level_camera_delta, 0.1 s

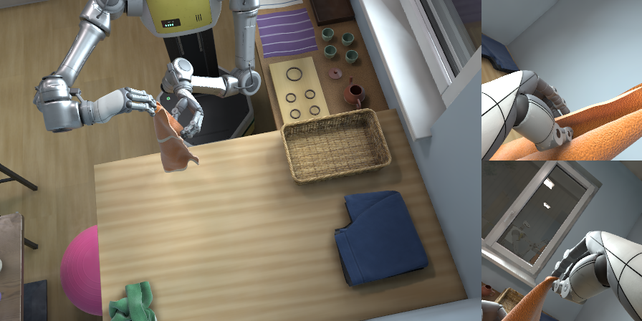R -292 1012 582, 70 70 16, 68 -72 15, 0, tips 18 45 133, 26 62 136, 6 59 135, -11 55 131. L -241 1191 597, -42 0 -91, -91 0 42, 19, tips 16 -34 134, 25 -68 135, 6 -69 135, -11 -68 131. Base. Camera 1534, -3 92 38, 100 4 0

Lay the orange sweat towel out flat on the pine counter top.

R500500500500500500500t501513496i498489496m500496498r500500500 L500500500500500500497t500496499i500503500m500502499r500504500 B500500500
